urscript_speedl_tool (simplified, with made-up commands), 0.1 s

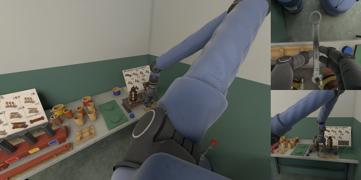R 121 554 631, -10 99 -6, -88 -11 -46, 11, tips 0 -16 176, 15 16 177, -15 19 177. Base. Head -68 32. Camera 642, 0 53 85, 100 0 0

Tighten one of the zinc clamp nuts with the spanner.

speedl(in_tool([-0.011, 0.001, 0.006, 0.00, 0.00, 0.00]), a=5)
rq_move(255)
set_thumb([0.000, 0.000, 0.000])
set_index([0.000, 0.000, 0.000])
set_middle([0.000, 0.000, 0.000])
set_base([0.000, 0.000, 0.00])
set_head([0.00, 0.00])
